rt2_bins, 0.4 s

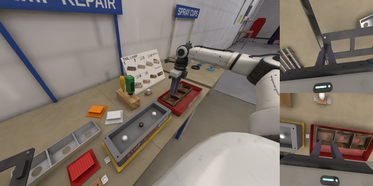R 429 -524 98, 1 -1 -100, 15 -99 1, 36. L 401 508 165, 0 0 -100, -5 -100 0, 11. Base. Camera 141 -49 474, 65 -45 -61, -57 -82 0

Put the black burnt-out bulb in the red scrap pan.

0 115 197 137 130 127 128 171 128 128 128 128 128 128 255 128 128 128
